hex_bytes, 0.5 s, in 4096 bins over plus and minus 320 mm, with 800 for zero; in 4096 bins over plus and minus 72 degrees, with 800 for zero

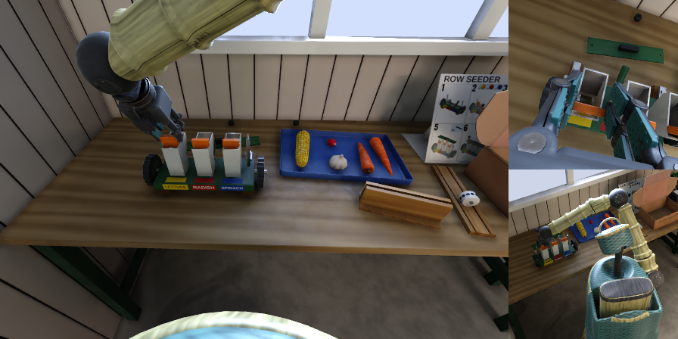R -216 305 489, 1 84 54, 100 1 -3, 41. Base. Camera 494, 0 67 74, 100 0 0

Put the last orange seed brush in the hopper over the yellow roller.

7E680082F800800800B7D800800800
